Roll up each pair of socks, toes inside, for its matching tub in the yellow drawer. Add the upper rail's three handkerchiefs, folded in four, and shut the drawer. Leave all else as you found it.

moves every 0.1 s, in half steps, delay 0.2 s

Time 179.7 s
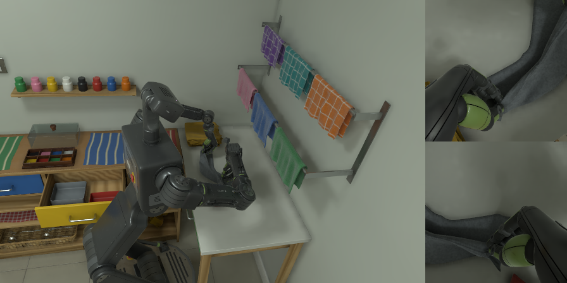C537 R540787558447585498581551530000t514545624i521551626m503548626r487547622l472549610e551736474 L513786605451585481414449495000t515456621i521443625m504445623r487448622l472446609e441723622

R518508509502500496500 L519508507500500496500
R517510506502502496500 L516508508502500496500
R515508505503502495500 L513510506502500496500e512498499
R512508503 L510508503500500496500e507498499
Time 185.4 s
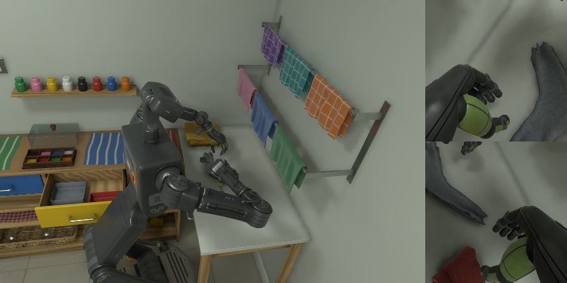C537 R539775531502600503559497580060t515510625i521584626m504584625r488585622l472587609e561722442 L531777597507600498405507531031t515476625i521430626m504431625r487430622l472428609e432722622

R492498489500492500500
R488500488500488500500t500494500i500505500m500506500r500506500l501502500
R488500488500486500500m500504500r500504500l500503499
R488500488497486501500t501495500i500505500m500505500r500505500l500505498
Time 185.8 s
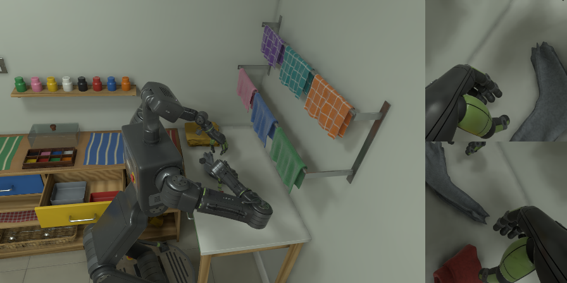C537 R538775530502600503556497583068t514505625i521588626m504588625r487589622l472591609e561721441 L531777597507600498405507531031t515476625i521430626m504431625r487430622l472428609e432722622

R488500488497486501500
R488500488500486500500t500495500i500506500m500505500r500505500l500505498e501486489
R488500488500484500500e500488487
R488502488499482502500t500495500i500505500m500506500r500505500l500504498
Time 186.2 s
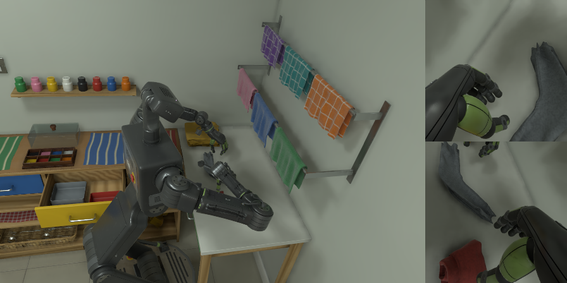C537 R536775528501600502546498589079t515500625i521594626m504594625r487594622l472596607e561721438 L531777597507600498405507531031t515476625i521430626m504431625r487430622l472428609e432722622

R486504487499482502500m500504500r500504500
R488504488498480499500t500495499i500504499m500505500r500505500l500504498
R488504488498476499500r500504500
R488506488499474502500t500495499i500504499m500505500r500505500l500504498
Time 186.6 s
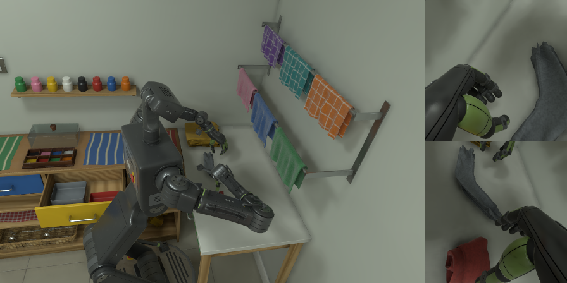C537 R533776525501600501534499594091t515494625i521600626m504600625r487600622l472599605e561719435 L531777597507600498405507531031t515476625i521430626m504431625r487430622l472428609e432722622

R490508488499472502500m500503500r500503500
R491510491500468500500t500497499i500503499m500503500r500503500l500502499
R493510492500468500500
R495512493500468500500t500499500
